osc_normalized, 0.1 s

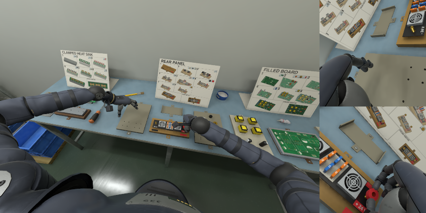R 486 -72 844, 0 0 -100, 98 18 0, 8, tips 18 30 107, 18 62 108, 6 45 64, -10 42 58, -21 41 52. L 501 295 894, 0 0 -100, -72 69 0, 96, tips 15 12 123, 23 -106 124, 6 -106 125, -10 -40 66, -22 -39 59. Base. Camera 127 15 1426, 64 13 -76, 19 -98 0

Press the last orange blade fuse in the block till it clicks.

[0.001, 0.000, -0.019, 0.000, 0.000, 0.000, 0.92, 0.000, 0.000, 0.000, 0.000, 0.000, 0.000, 0.000, 0.000, 0.000, 0.000, 0.000, 0.000, 0.000, 0.000, 0.000, 0.000, 0.000, 0.000, 0.000, 0.000, 0.000, -1.00, 0.000, 0.000, 0.000, 0.000, 0.000, 0.000, 0.000, 0.000, 0.000, 0.000, 0.000, 0.000, 0.000, 0.000, 0.000, 0.000, 0.000, 0.000]
